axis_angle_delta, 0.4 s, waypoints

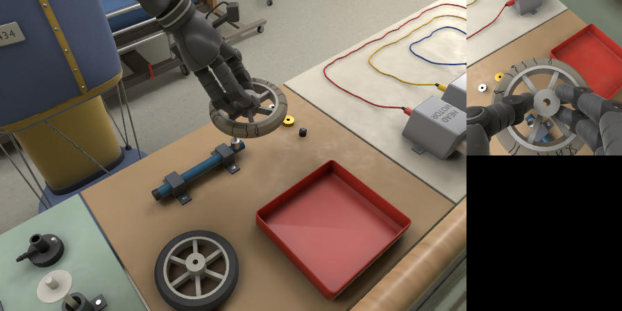R 640 225 960, 39 41 -82, 72 -69 0, 24, tips 0 -23 176, 15 23 178, -15 24 177. Camera 1031 -122 1384, -52 41 -75, 64 76 -2

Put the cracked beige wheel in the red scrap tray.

position: 14.9 1.1 -1.0; rotation: 0.14 -0.07 -0.99 3.7; gripper: 0.9; thumb: 0.0 1.7 -0.7; index: 0.0 -1.6 -0.6; middle: 0.0 -1.1 -0.4
